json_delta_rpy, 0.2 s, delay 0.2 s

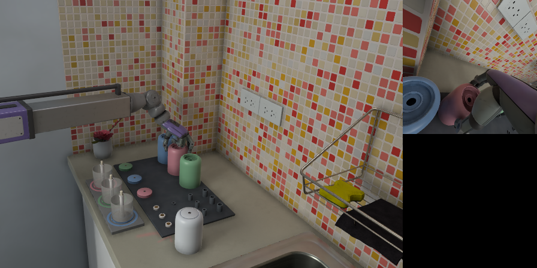R 907 -193 105, 0 0 -100, 59 -81 0, 75, tips 15 1 122, 24 91 122, 6 91 123, -8 30 72, -16 31 63. Base. Camera -36 -1105 746, 70 59 -40, 66 -75 5

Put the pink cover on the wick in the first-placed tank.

{"arm": {"position": {"x": -25.2, "y": 10.5, "z": 21.2}, "rotation": {"roll": 0.0, "pitch": 0.1, "yaw": -0.5}, "grip": 0.64, "ring": {"ring_x": 0.2, "ring_y": -0.9, "ring_z": -2.8}, "little": {"little_x": -0.5, "little_y": 0.7, "little_z": -1.0}}}
